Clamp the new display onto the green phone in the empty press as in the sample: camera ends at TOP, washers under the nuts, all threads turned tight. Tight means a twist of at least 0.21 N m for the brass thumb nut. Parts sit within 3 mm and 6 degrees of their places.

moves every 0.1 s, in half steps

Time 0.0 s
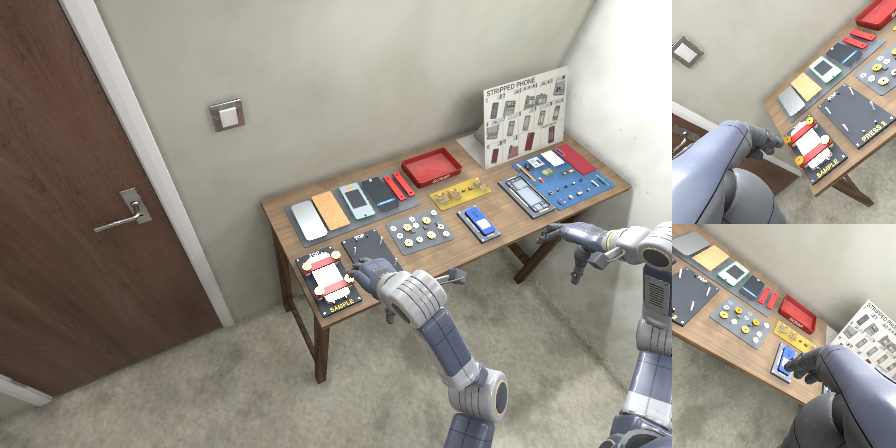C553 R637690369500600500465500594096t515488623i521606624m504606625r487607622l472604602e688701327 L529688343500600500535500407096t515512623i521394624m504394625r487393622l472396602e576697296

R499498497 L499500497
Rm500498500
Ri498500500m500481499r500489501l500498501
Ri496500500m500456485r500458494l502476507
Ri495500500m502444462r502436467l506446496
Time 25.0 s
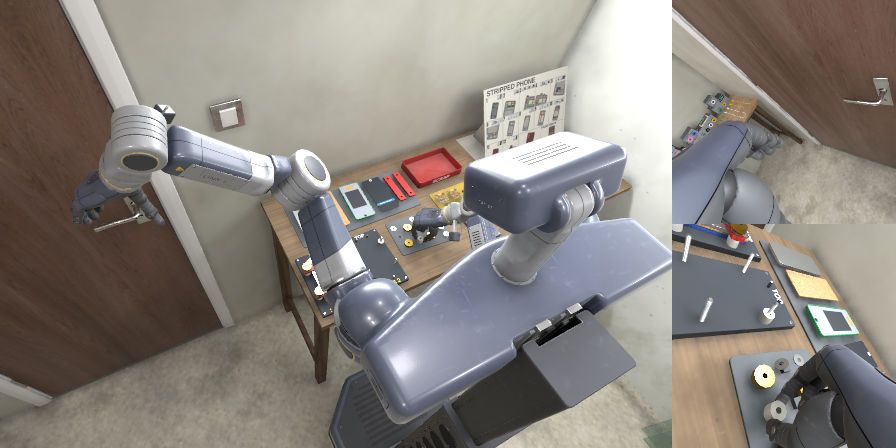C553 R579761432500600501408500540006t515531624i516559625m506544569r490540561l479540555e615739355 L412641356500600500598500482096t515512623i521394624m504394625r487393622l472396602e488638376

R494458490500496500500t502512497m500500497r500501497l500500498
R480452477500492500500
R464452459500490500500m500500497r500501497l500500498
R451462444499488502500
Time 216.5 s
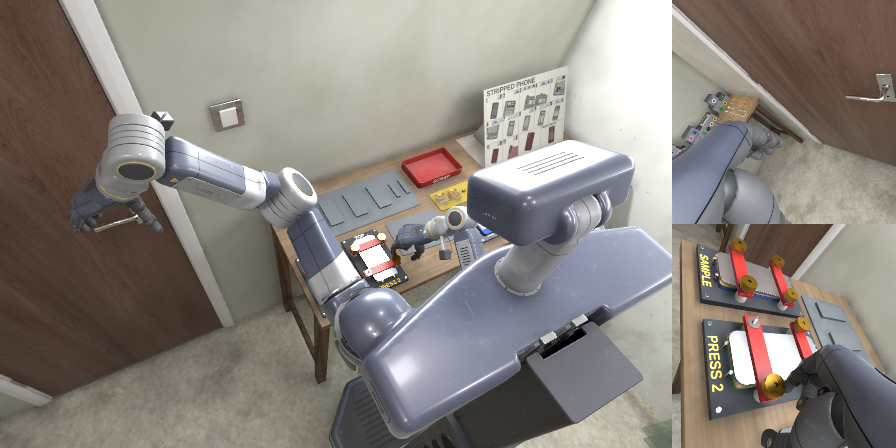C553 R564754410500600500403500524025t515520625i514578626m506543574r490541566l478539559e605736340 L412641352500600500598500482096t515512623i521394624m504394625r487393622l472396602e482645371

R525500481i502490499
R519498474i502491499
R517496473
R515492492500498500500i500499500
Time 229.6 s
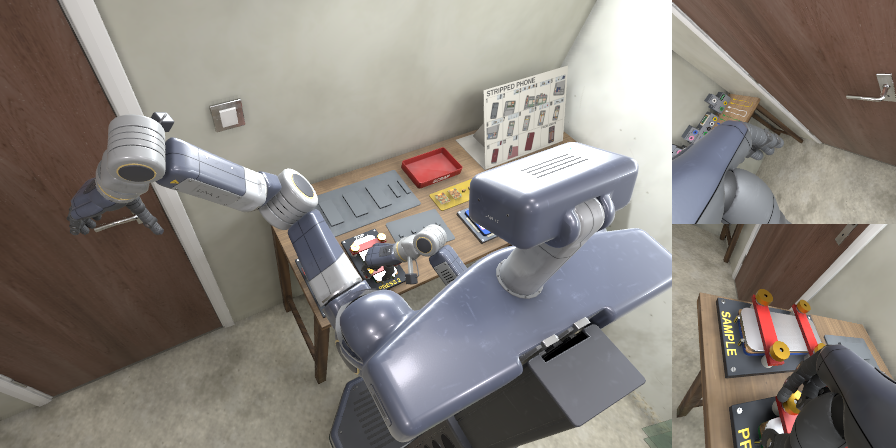C553 R538754391500600500403500523019t515520624i517566624m507544574r490540566l478539560e609736336 L412641351500600500598500482096t515512623i521394624m504394625r487393622l472396602e482645371

R492502527i499511502
R502500529i498510501
R506500520i498506501
R506500507i498501500
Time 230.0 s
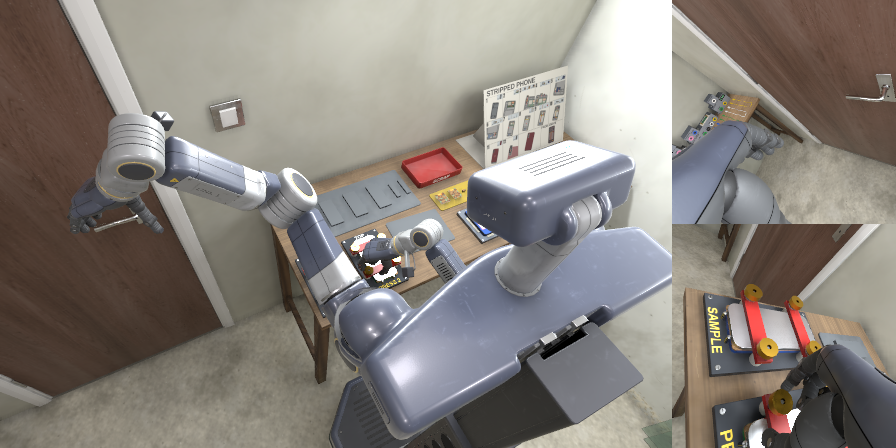C553 R537754396500600500403500523026t515520624i515579626m507544574r490540566l478539560e608737340 L412641352500600500598500482096t515512623i521394624m504394625r487393622l472396602e482645371

Ri499499500
Ri499497500
R505500503
R516500512i500495499
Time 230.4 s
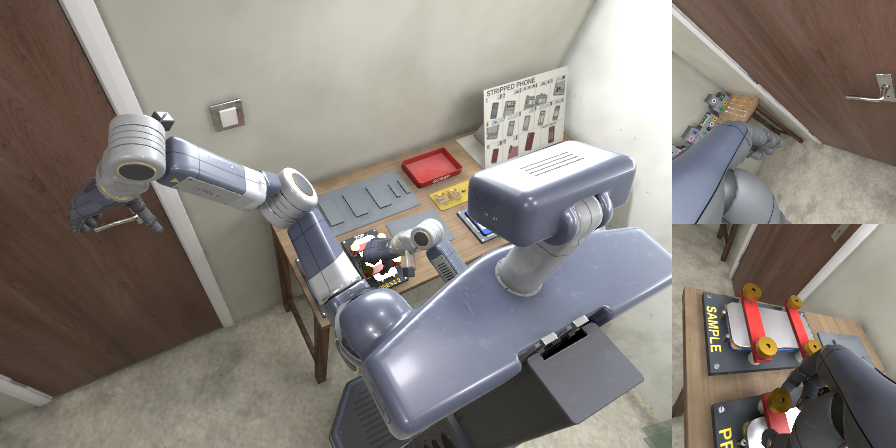C553 R538754397500600500403500523026t515520624i514578626m507544574r490540566l478539560e608737341 L412641351500600500598500482096t515512623i521394624m504394625r487393622l472396602e482645371

R527500517i501495499
R533500511i501493499
R532498497i501492499
R525498483i502491499
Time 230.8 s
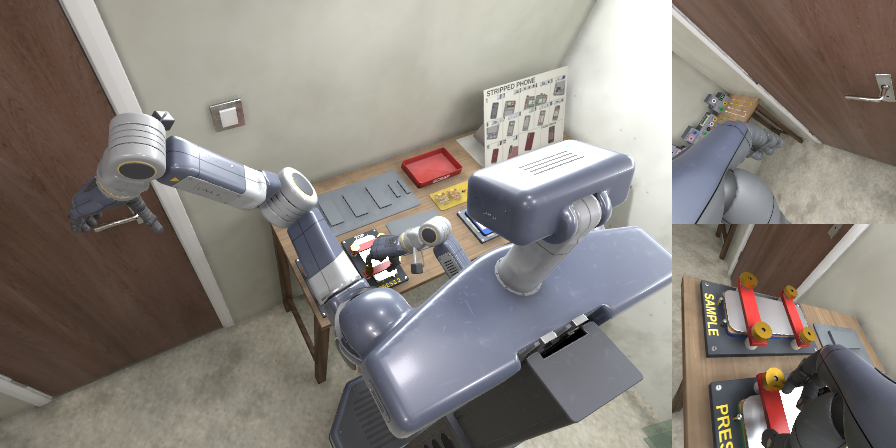C553 R544754399500600500403500524025t515520624i514576625m507544574r490540566l478539560e610737341 L412641352500600500598500482096t515512623i521394624m504394625r487393622l472396602e482645371

R514500471i502492499
R499500464i502493499
R492500461i502497500
R495498463
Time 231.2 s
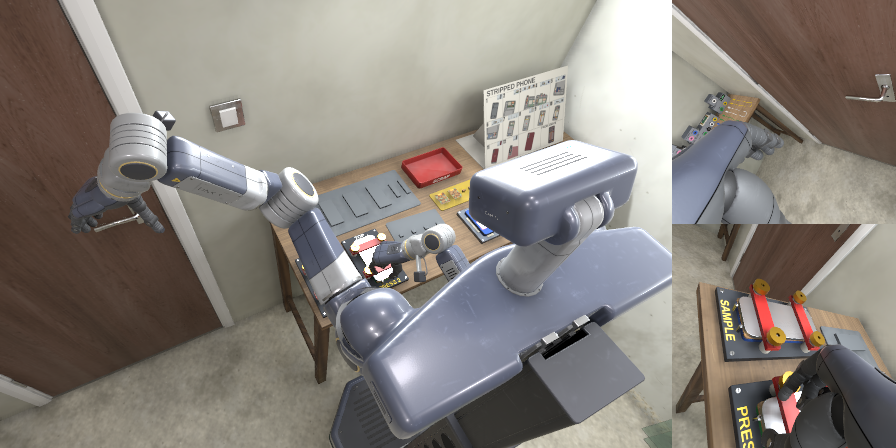C553 R544754392500600500403500524020t515520624i516568624m507544574r490540566l478539560e608734331 L413641352500600500598500482096t515512623i521394624m504394625r487393622l472396602e482645371

R503490475i500504501
R508478493500500500500i499504501
R517472517500504500500i499504501
R532474541500512500500
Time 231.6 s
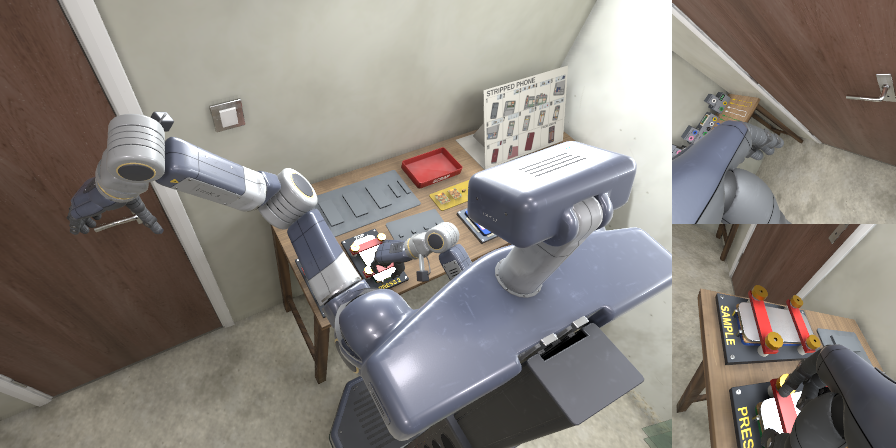C553 R546749393500600500404500526022t515520624i515572626m507544574r490540566l478539560e608734331 L412641351500600500598500482096t515512623i521394624m504394625r487393622l472396602e482645371

R543482555500516500500e502514543
R546494557500516500500
R542502553500516500500
R532510539500512500500
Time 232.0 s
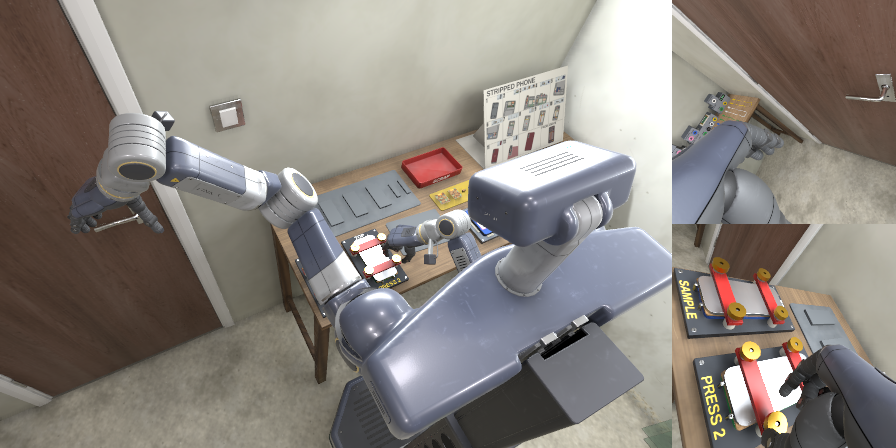C553 R555748405500600500407500538023t515520624i515573626m507544574r490540566l478539560e609737339 L412641352500600500598500482096t515512623i521394624m504394625r487393622l472396602e482645371

R520512523500508500500
R509506509
hold
hold
hold
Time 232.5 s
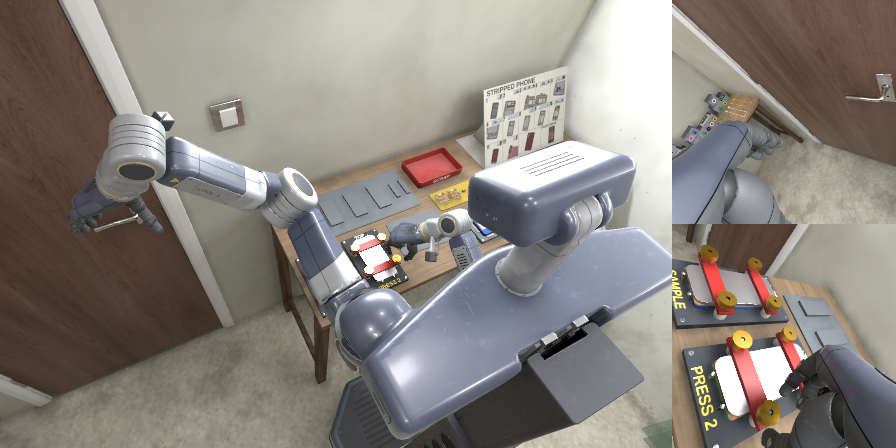C553 R557749407500600500408500540023t515520624i515573626m507544574r490540566l478539560e609737340 L412641352500600500598500482096t515512623i521394624m504394625r487393622l472396602e482645371

Rt500498501i500504501m500500503
Rt499489502i501513502m499500516
Rt500478501i502524500m498517538
Rt500472498i507526498m499544545
Rt500477497i506519497m501556535
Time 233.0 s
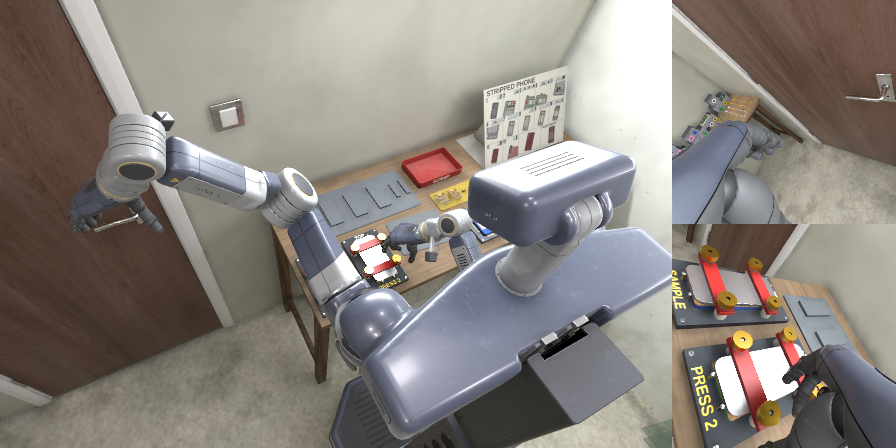C553 R556749407500600500408500540060t515501626i518595626m505558611r490540566l478539560e609737340 L412641352500600500598500482096t515512623i521394624m504394625r487393622l472396602e482645371

Ri506511498m502542516
Rm501525502
Rm500512499
Rt500502501i501495501m500500499
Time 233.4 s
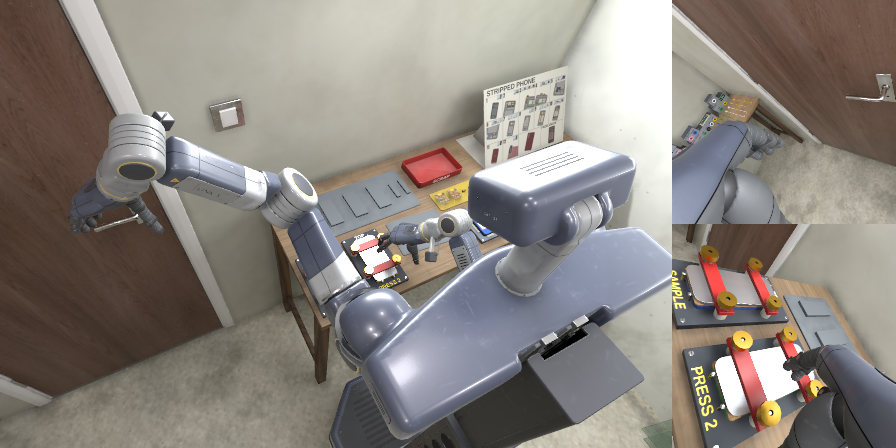C553 R556749407500600500408500540096t515488623i524606624m506603626r490540566l478539560e609737340 L412641352500600500598500482096t515512623i521394624m504394625r487393622l472396602e482645371

R503504499500498500500t500510501i500488501m500489499
R503512499500492500500t500511502i500486501m500489500
R501510498499472502500t500513501i500488500m500488500
R501504498499450502500i500489500m500488500
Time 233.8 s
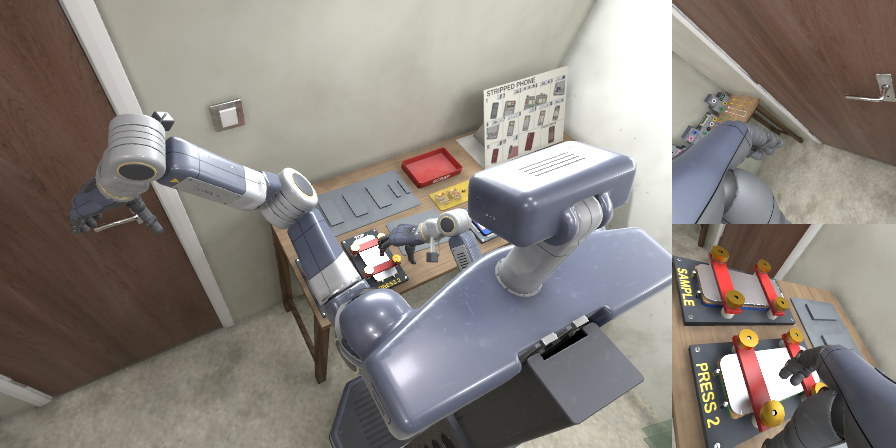C553 R556751407500600500405500530078t515499626i524591626m506593625r490540566l478539560e612738343 L412641351500600500598500482096t515512623i521394624m504394625r487393622l472396602e482645371

R507504499500436500500i500489500m500488500
R507502499500428500500t500503498i500489500m500488500
R503500499500422500500t500508499i500489500m500489500
R502500501499420502500t500510500i500495500m500495500
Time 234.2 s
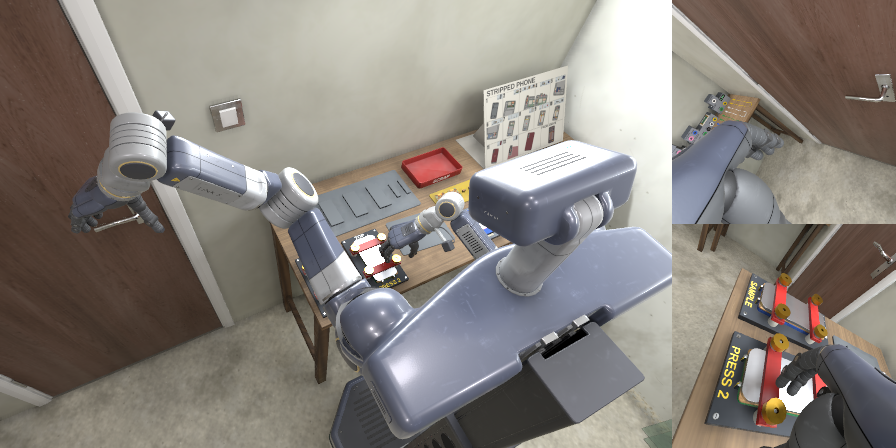C553 R557752407501600500401501485060t515505625i524580626m506580625r490540566l478539560e632735372 L413641352500600500598500482096t515512623i521394624m504394625r487393622l472396602e482645371

R501500498499420502500t500512500i500495500m500496500
R501500498499420502500t500502500i500499500m500499500
R501500498499420502500t501503499i500496499m500496499r500500499l500500499
R501500498500420500500t500504500i500499500m500499500r500501500l501500500
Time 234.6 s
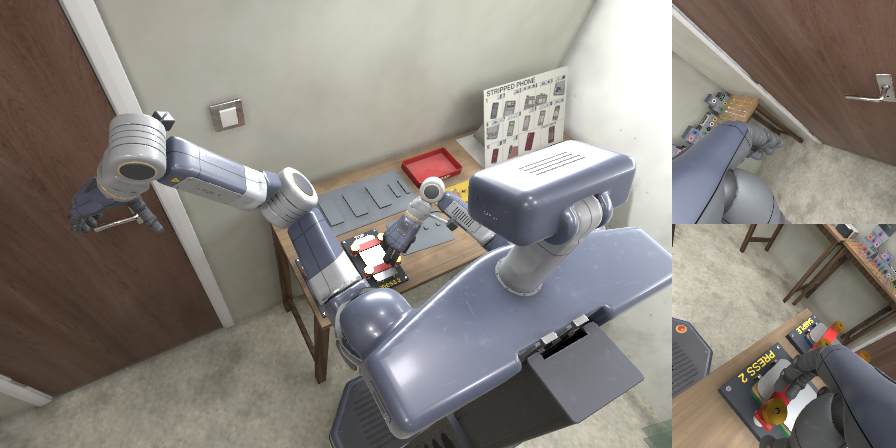C553 R557752407500600500434500425045t515514624i524574625m506574625r490540566l478539560e633726394 L413641352500600500598500482096t515512623i521394624m504394625r487393622l472396602e482645371

R501500498500420500500e476440590
R501500498499420502500t500505500r500500501e479418598
R503500499500420500500t500503500i500498500m500498500r500500499e469412589
R501500498500420500500i500500499m501500500r500499500e455408578
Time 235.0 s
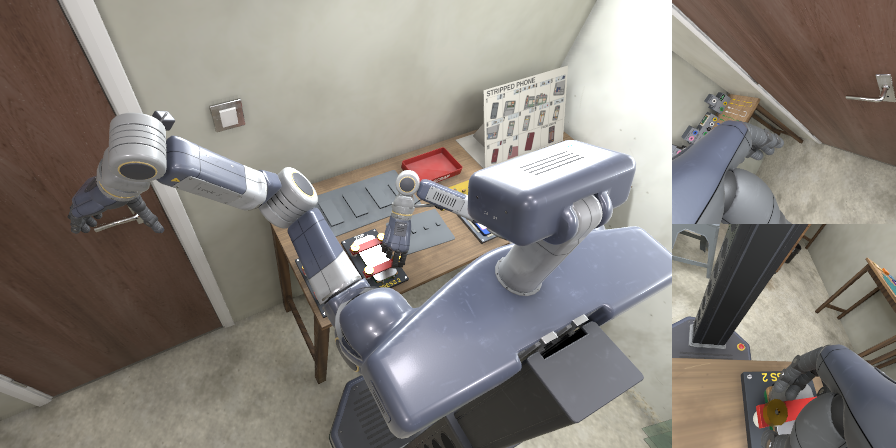C553 R557752407500600500491500400038t515520624i524573626m506573625r490540566l479539560e627710414 L413641352500600500598500482096t515512623i521394624m504394625r487393622l472396602e482645371

R502500496500420500500i500501500m500501500e446406568
R501502498500422500500i500501500m500501500e438412553
R501502498499422502500e432424537
R501500498499420502500r500501500e432432523
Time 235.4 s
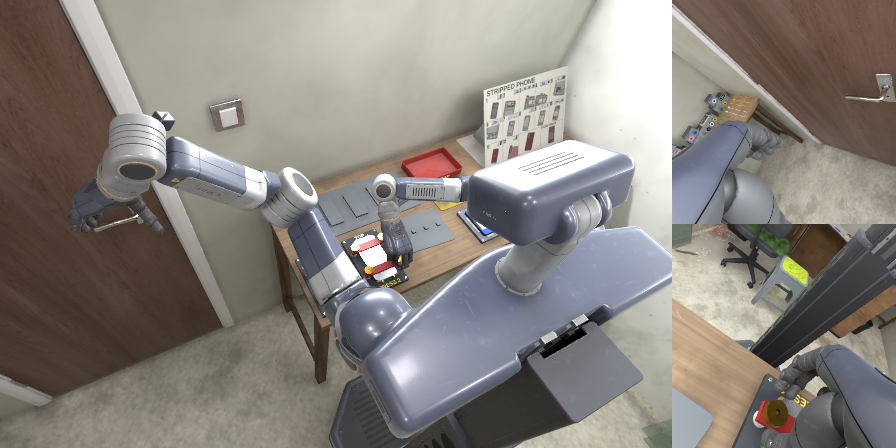C553 R556753407500600500550500413038t515520624i524573625m506574625r490540566l479539560e614691426 L412641352500600500598500482096t515512623i521394624m504394625r487393622l472396602e482645371

R503500499500420500500e432434514
R503500499500420500500e436450505
R503502499500434500500e449462501
R504508497500464500500e470478499
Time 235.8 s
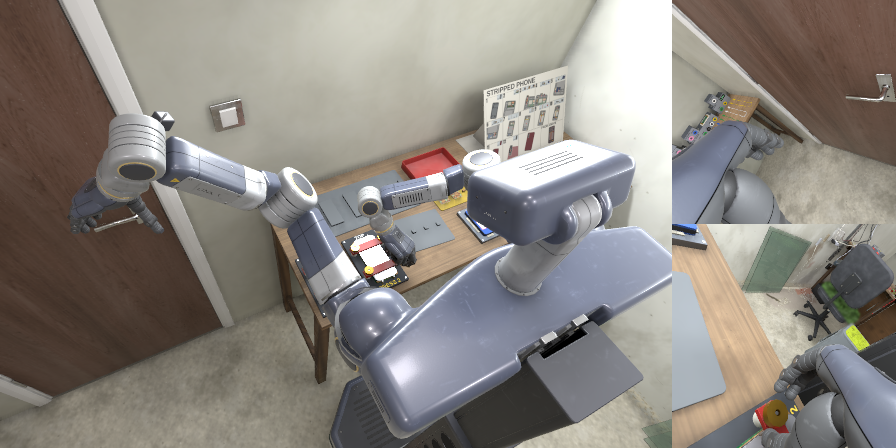C553 R557753407500600500589500455038t515520624i524573625m506573625r490540566l479539560e601679428 L412641352500600500598500482096t515512623i521394624m504394625r487393622l472396602e482645371

R503512499500488500500e483488499
hold
hold
hold
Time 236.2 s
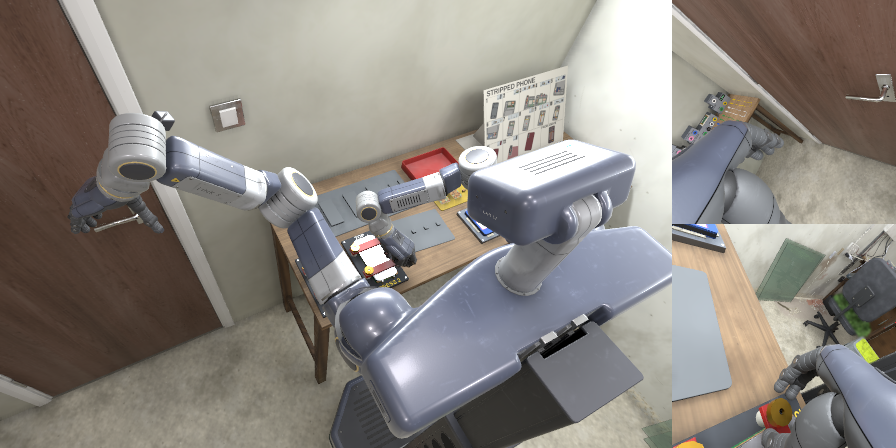C553 R557755407500600500592500460038t515520624i524573625m506573625r490540566l479539560e599677427 L412641352500600500598500482096t515512623i521394624m504394625r487393622l472396602e482645371

R502498496
R500498496t500504500i500496500m500496500
R499498497t500512500i500488500m500488500
Rt500507499i500497499m500497499r500500499l500500499
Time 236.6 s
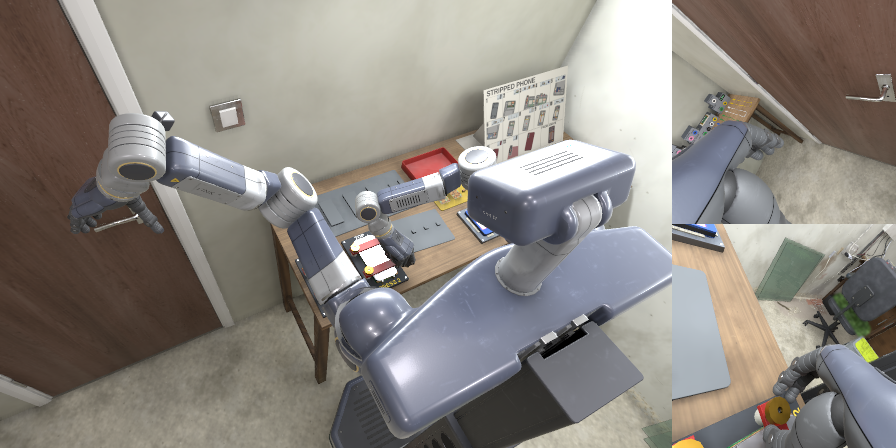C553 R556754407500600500591500460025t515526624i524566626m506567625r490540566l479539560e599677427 L412641352500600500598500482096t515512623i521394624m504394625r487393622l472396602e482645371

Rt500501500i500498500m500498500r500499500l499500500
Rt500501500i500499500m500499500
Rt501513497i499492499m500492498r500500499l500500499
Rt502525492i498486496m499487495r500500497l501501497
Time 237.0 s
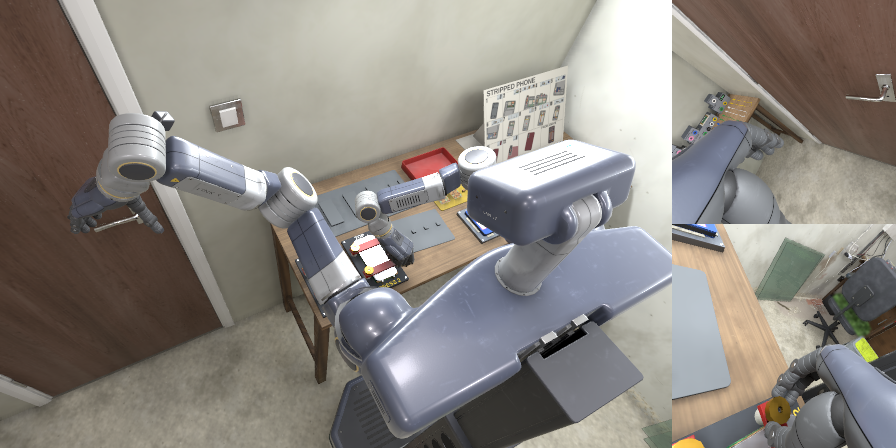C553 R556754407500600500591500460021t515528624i524564625m506564625r490540565l478539559e599677427 L412641352500600500598500482096t515512623i521394624m504394625r487393622l472396602e482645371

Rt503527490i498486496m499487495
R503500499500502500500t503526490r500500497l501501497
R504498497500514500500t504527490i498486496r500500497l501500498
R504498497500530500500i498485495l500500498
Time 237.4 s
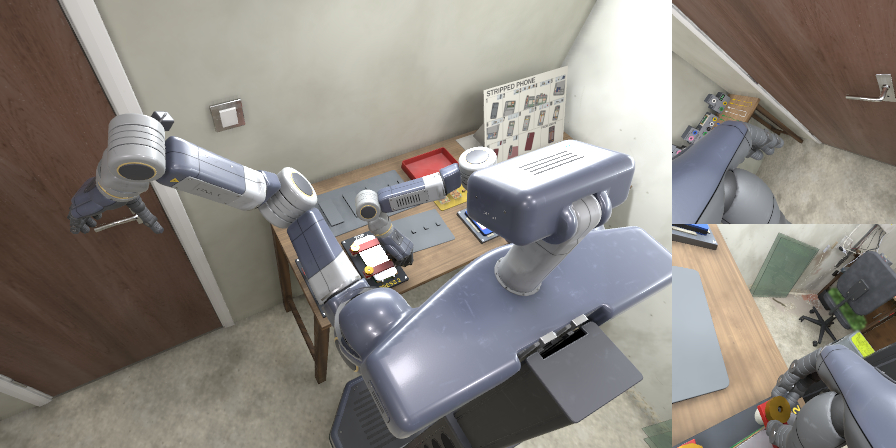C553 R556755407500600500588500453018t514530624i523563625m505562624r490540562l479540555e599678427 L412641352500600500598500482096t515512623i521394624m504394625r487393622l472396602e482645371

R504500497499548502500t504529489m500488495r500500497l500500498
R503500499499566502500t505530488i498484494l500500498e544514505
R503500499500582500500r500501497l500501498
R504500497500594500500i498485495l500501498e574520502
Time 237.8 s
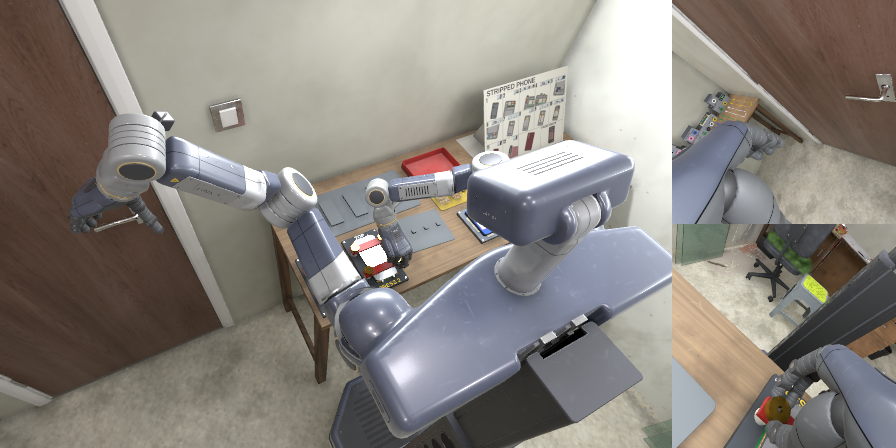C553 R556755407500600500551500414018t514530624i524563625m506562624r490540559l479540553e609681428 L412641352500600500598500482096t515512623i521394624m504394625r487393622l472396602e482645371

R504500497500600500500
R504500497500600500500t505529488i497486495m500489495r500501498l500501498e595522489
R504500497502600501500t505528489i497487495
R504500497502602501500t505527490m500490496e603518473
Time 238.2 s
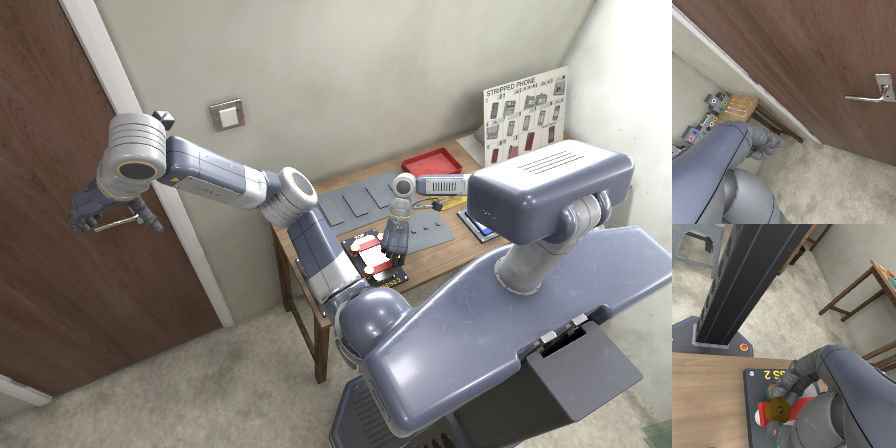C553 R556755407501600500476501403018t514529624i524563625m507562624r490541556l478542551e629686426 L413641352500600500598500482096t515512623i521394624m504394625r487393622l472396602e482645370

R504500497499602502500t505526490m499490496r499502499e599512467
R504500497499600502500t506526490
R504500497500596500500i498488496e580496466
R504500497502592501500
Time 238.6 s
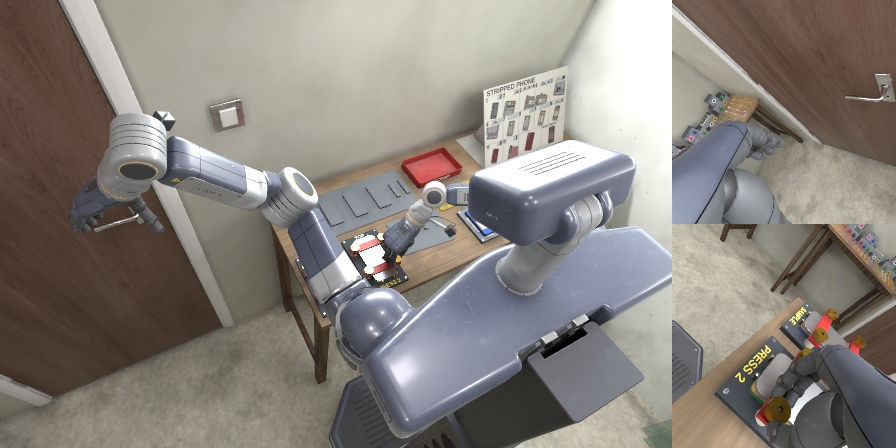C553 R556755408500600500416500446018t514530624i524563625m506562624r490543556l478542551e649687419 L413641352500600500598500482096t515512623i521394624m504394625r487393622l472396602e482645371

R504500495502584501500e551494471
R503500495500578500500i498486495e539524463
R503500495500576500500t506528489i497485495m500488495e530552454
R501500494500576500500t506529488i497484494m500487494
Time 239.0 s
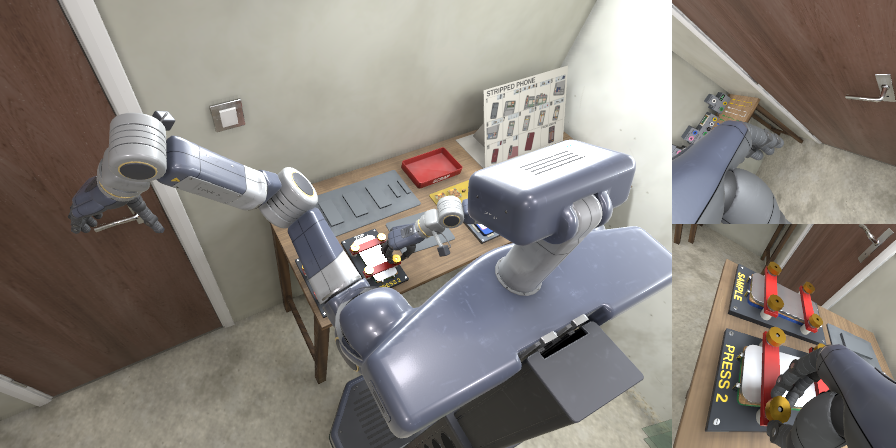C553 R556755407500600499400500503018t514530624i524563625m506563625r490543556l478542551e659691410 L413641352500600500598500482096t515512623i521394624m504394625r487393622l472396602e482645371

R501500494501578498500
R501502494503586499500t507530488
R500500496503596499500
R500500496501598498500
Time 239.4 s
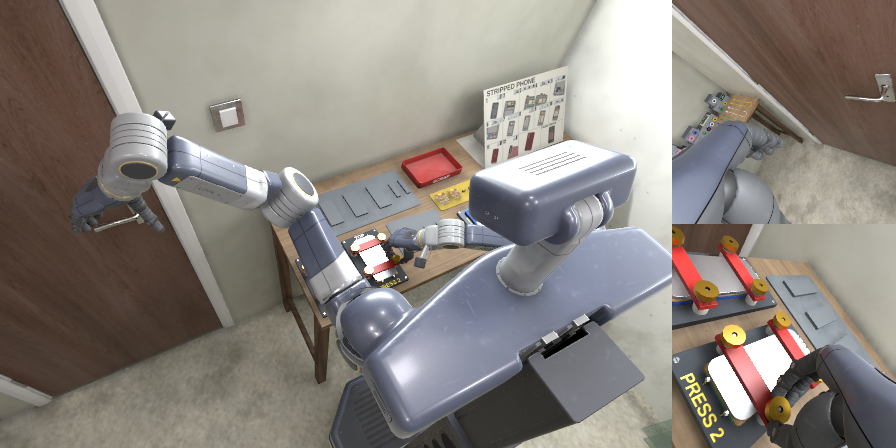C553 R556755407500600499425500566018t514530624i524563625m507563624r490543556l478542551e656714393 L413641352500600500598500482096t515512623i521394624m504394625r487393622l472396602e482645371

R500500496501594498500
R499498497503582499500t504516495i499492497m499493497
R499500497503566499500t501500500i500500501m500499500
R499500497501544498500t501499500i500502500m500501500
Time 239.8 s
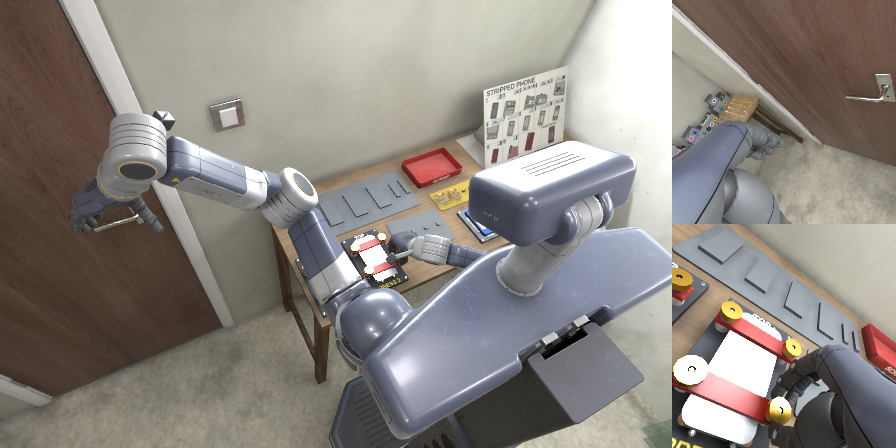C553 R556755407499600500471500596021t511528624i524563625m506564625r490543556l478542551e639731380 L413641352500600500598500482096t515512623i521394624m504394625r487393622l472396602e482645371

R502500496501520498500t502498500i500504500m500503500
Rt502498500i500504500m500503500
Rt501493500i500508500m500507500r500499502l500499501
Rt501493500m500508500r500497503l501497503
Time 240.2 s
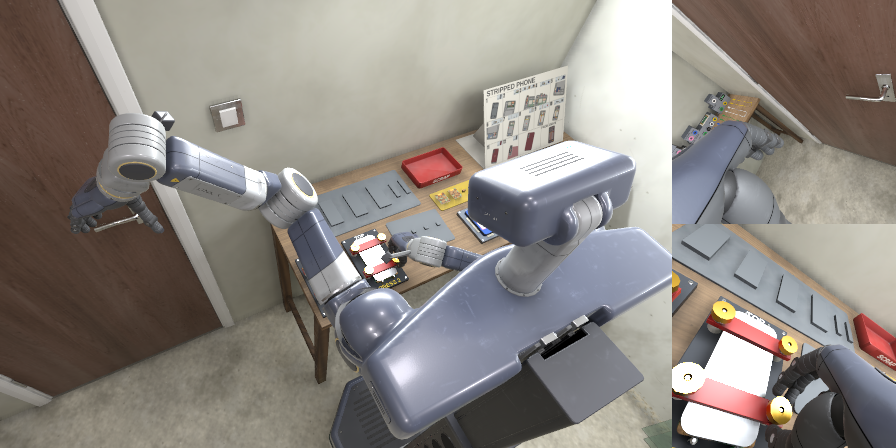C553 R556755407500600500476500597031t513523624i524570625m506569625r490542557l478541551e636733377 L413641352500600500598500482096t515512623i521394624m504394625r487393622l472396602e482645371

Rt501495500m500506500r500498506l501498505
Rt501498500r500499504
Ri500501500l500500503
R501498498500492500500r500501504l500501503
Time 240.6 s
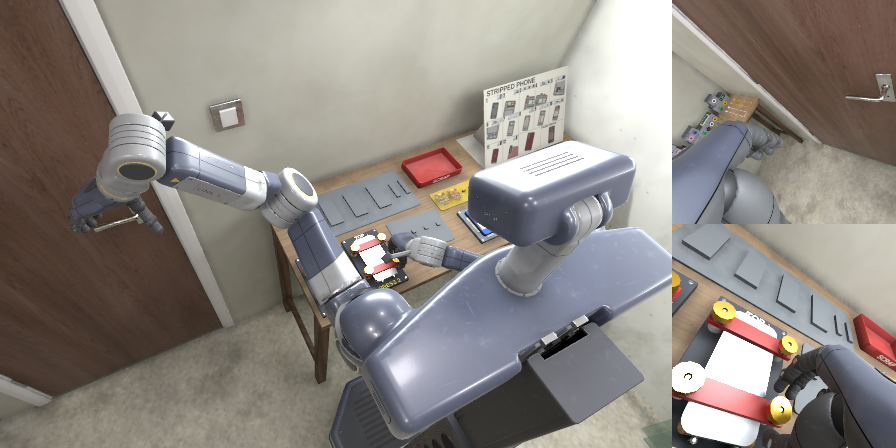C553 R556755407500600500475500597038t514520624i524573625m506573625r490541561l478539556e636733377 L412641352500600500598500482096t515512623i521394624m504394625r487393622l472396602e482645371

R503498499500480500500
R504500500500464500500r500500502l500500502
R503500499500448500500r500500502l500500501
R503500499500432500500r500499501l500500501
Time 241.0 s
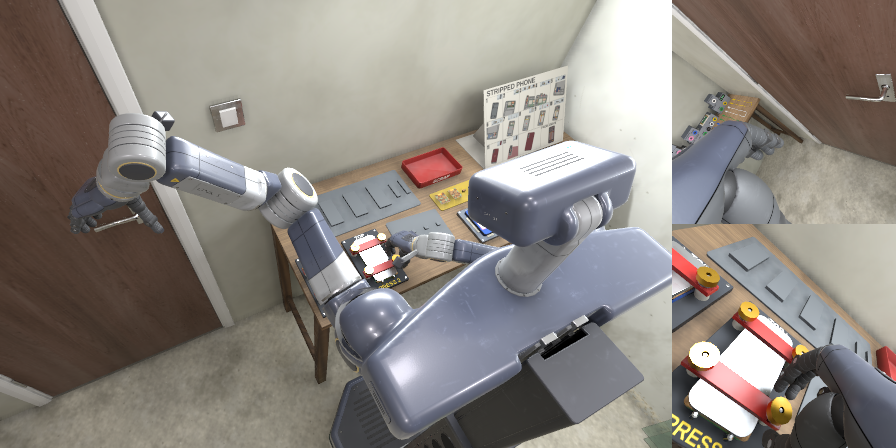C553 R556755407500600500445500584038t514520624i524573625m506573625r490541565l478540558e645727384 L413641352500600500598500482096t515512623i521394624m504394625r487393622l472396602e482645371

R503500499499418502500l501500501
R503500499499410502500r500499501
R503498499500406500500
R501498498500408500500e526380587
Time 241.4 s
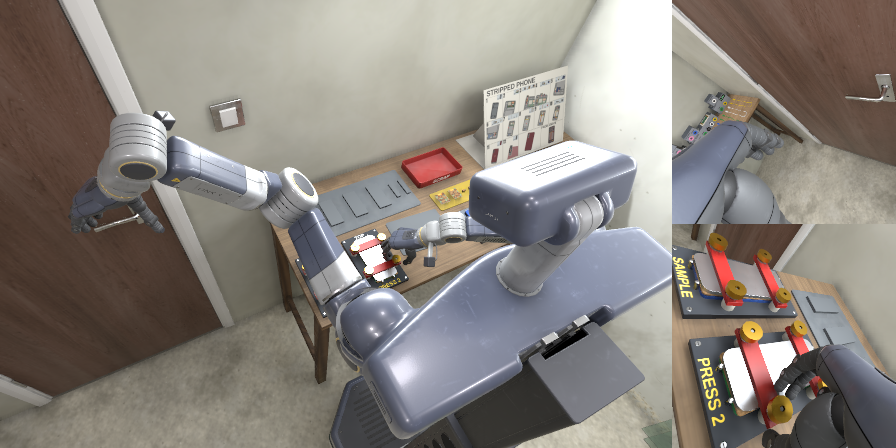C553 R557755407501600500404501530039t514520624i524574625m506573625r490540566l479540559e659706400 L413641352500600500598500482096t515512623i521394624m504394625r487393622l472396602e482645371

R499498497497416501500
R500498500499424502500e482398571
R499498502499426502500
R499498502499426502500e465476532
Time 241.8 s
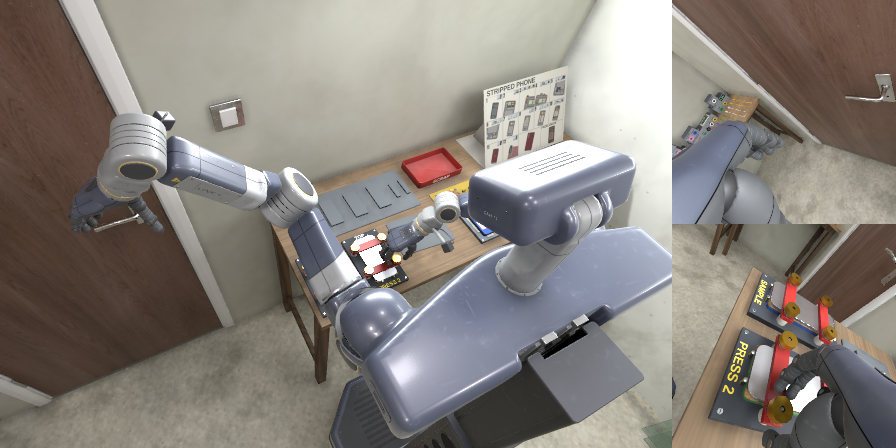C553 R557755407501600500404501472038t514520624i524573625m506573625r490540566l479540559e656684415 L413641352500600500598500482096t515512623i521394624m504394625r487393622l472396602e482645371

R498498499499422502500
R500498496499412502500
R500498496499408502500e430510531
R500498496500414500500
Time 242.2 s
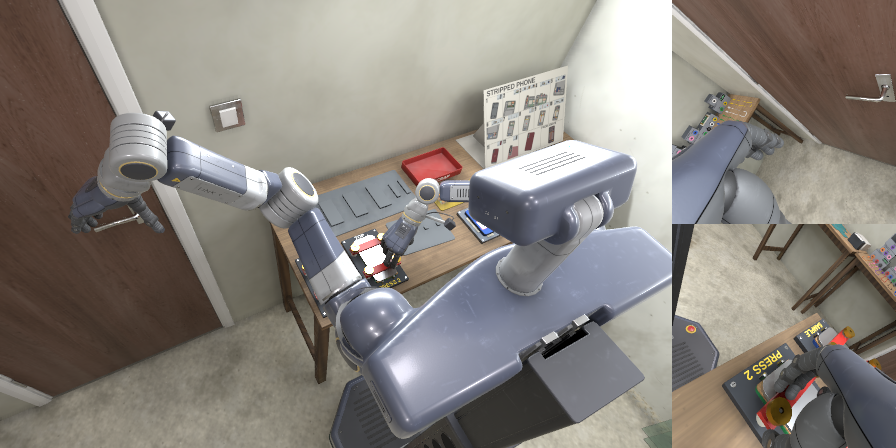C553 R556755407500600500442500419038t514520624i524573625m506573625r490540566l479540559e645686421 L413641352500600500598500482096t515512623i521394624m504394625r487393622l472396602e482645371

R501498498500424500500
R501500498500438500500e437492521
R501500498500458500500
R503500499500480500500
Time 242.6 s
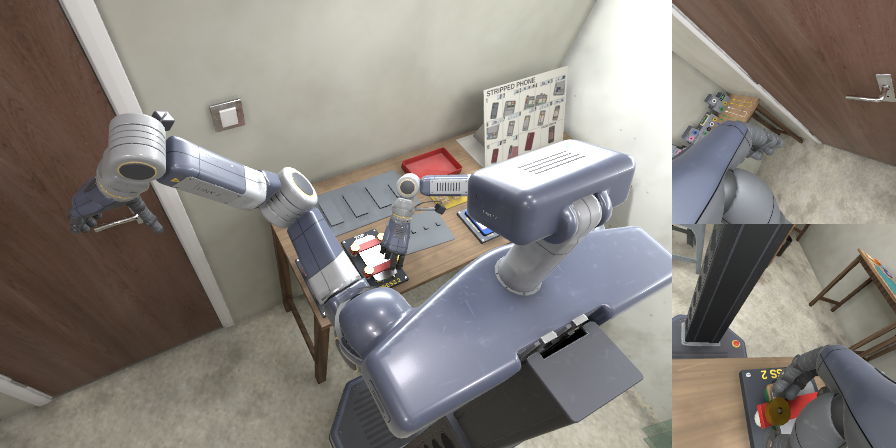C553 R556755407500600500478500402038t514520624i524573625m506573625r490540566l479540559e632685426 L412641352500600500598500482096t515512623i521394624m504394625r487393622l472396602e482645371

hold
hold
hold
Rt501507500i500493500m500493500
Rt501511500i500489500m500489500
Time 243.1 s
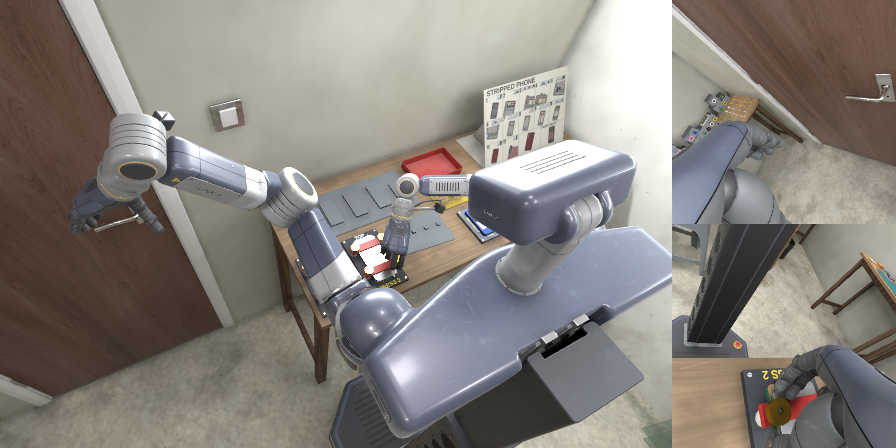C553 R556755407500600499479499402036t515521624i524572625m506572625r490540566l479540559e631685426 L413641352500600500598500482096t515512623i521394624m504394625r487393622l472396602e482645371

Rt500511500i500489500m500489500
Rt500505499i499498499m500498499r500500499
Rt501515495i499495498m500496497r500500497l500500498
Rt503526490i498490496m499491495
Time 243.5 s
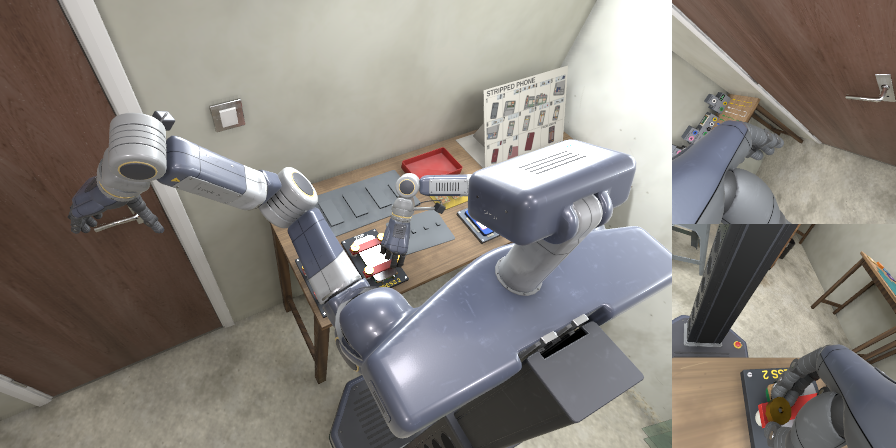C553 R556755407500600500479500402022t515528624i523565625m506565624r490540565l479540559e631685426 L413641352500600500598500482096t515512623i521394624m504394625r487393622l472396602e482645371

R502498496500506500500t503529489i498487496m499488495r500500497l501500497
R502498496500518500500t504528489i498485495m499487495r500500497
R503498495500534500500t504528489i498485495r500500497l501501498
R502498496500550500500r500500497l500500498e546502486
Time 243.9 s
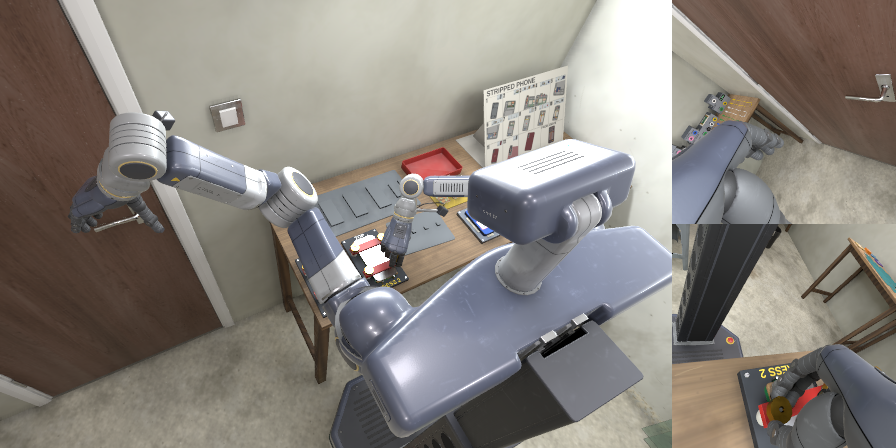C553 R556755407500600500466500406018t512530623i524563624m506563624r490540562l479540556e636686424 L413641352500600500598500482096t515512623i521394624m504394625r487393622l472396602e482645371

R502498496500566500500t507529488r500500497l500500498
R501498498502582501500m500487495l500500498
R499498497502588501500t509529488i498487496r500501497l500501498e566492471
R501498498500584500500
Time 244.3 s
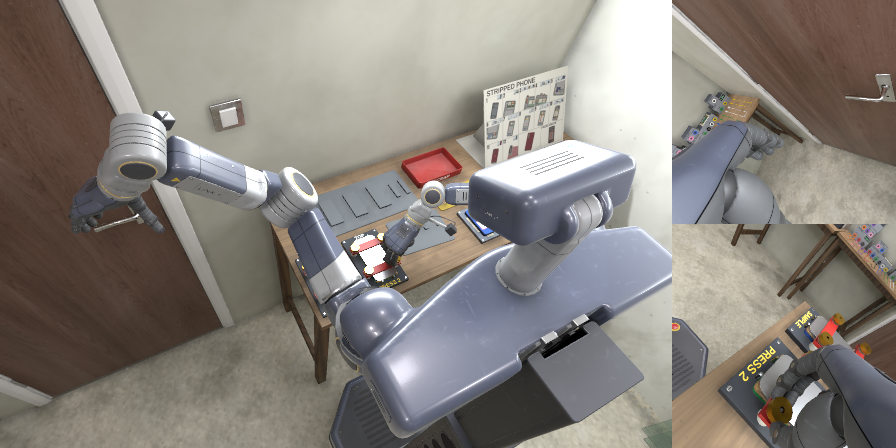C553 R556755407500600501420500440018t511530623i524562624m507564624r490540559l479540553e650686419 L413641352500600500598500482096t515512623i521394624m504394625r487393622l472396602e482645371

R501498498500578500500t510529488l500501498
R501500498500576500500e536516470
R501500498500576500500t512529488r500501499e534552456
R502500496500576500500
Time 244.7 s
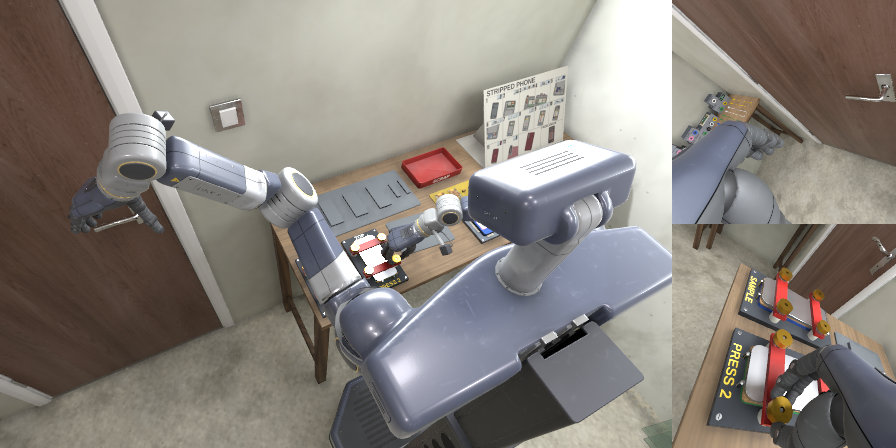C553 R556755407500600500400500494018t510530623i524562625m507564625r490541557l478541551e659689412 L413641352500600500598500482096t515512623i521394624m504394625r487393622l472396602e482645371

R501500498500580500500
R501500498498586499500t513529488i497487495m498485493r499502499
R501500498500592500500
R500500500501596498500t515530488
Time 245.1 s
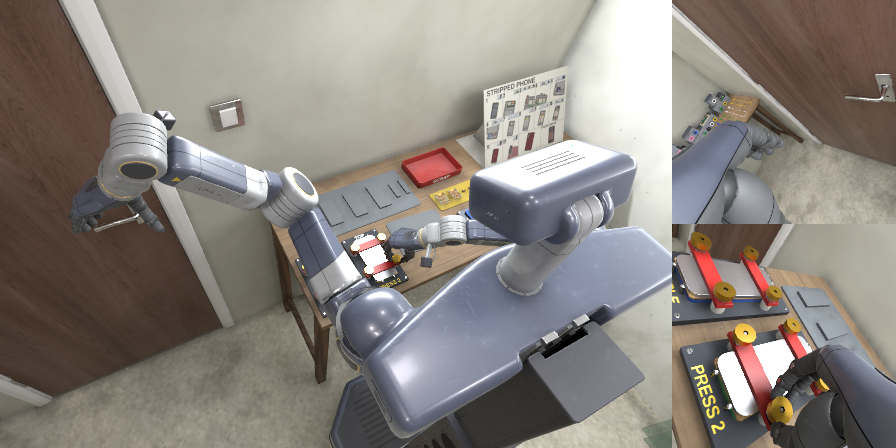C553 R556755407499600500416499554018t510530623i524562625m506564625r490543556l478541551e658712395 L413641352500600500598500482096t515512623i521394624m504394625r487393622l472396602e482645371

R500498500499592497500
R505500504502584496500t507523492i498492497m500488495
R506500505501572498500t500508498i500498499m500495498
R507498503501556498500t497499500i500502500m500499500
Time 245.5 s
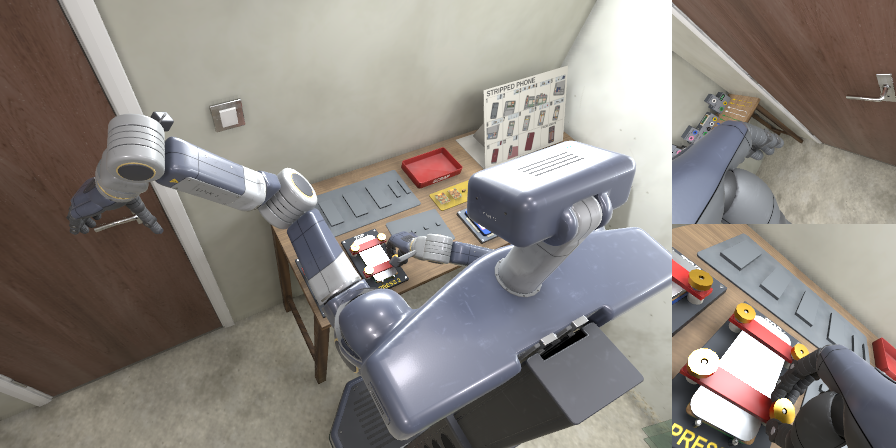C553 R555755407499600500463500593018t514530624i524560624m506566625r490543556l478541551e641729381 L412641351500600500598500482096t515512623i521394624m504394625r487393622l472396602e482645371

R508500502501532498500t499498500i500504501m500501500
Rt500498499i500504500m500503500
Rt500497500i500504500m500504500
Rt501492500i500508500m500506500r500498504l500499502
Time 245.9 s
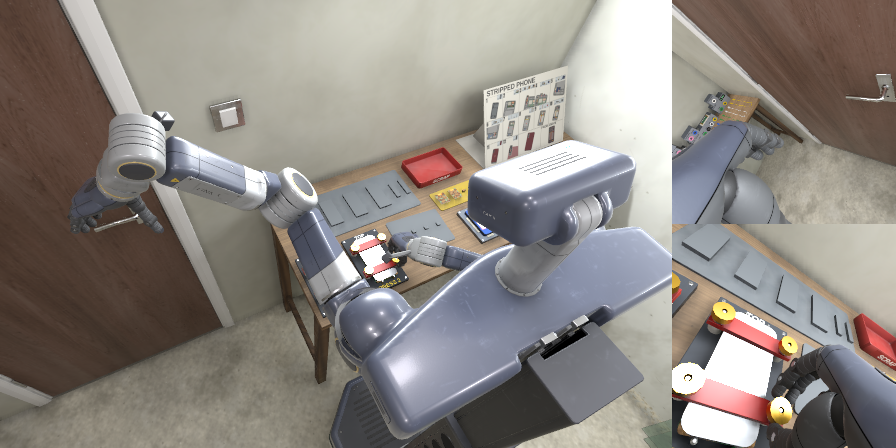C553 R556755407499600500476500597025t513527623i524565624m506569625r490543556l478541551e636732377 L412641352500600500598500482096t515512623i521394624m504394625r487393622l472396602e482645371

Ri499508500r500499504l501498505
Rt502495500i499506500r500498507l500499504
Ri500502500m501501500
R501500498500498500500r500500503l500500502
